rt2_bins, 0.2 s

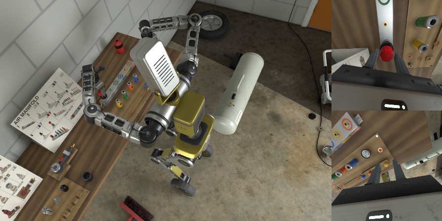R 370 -346 958, 0 0 -100, -33 -94 0, 33. L 530 26 918, 0 0 -100, -96 28 0, 45. Base. Camera -395 591 2234, 32 -40 -86, -88 -46 -12

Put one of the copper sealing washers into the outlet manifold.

0 128 133 127 128 128 128 178 128 128 132 128 128 134 152 128 128 128
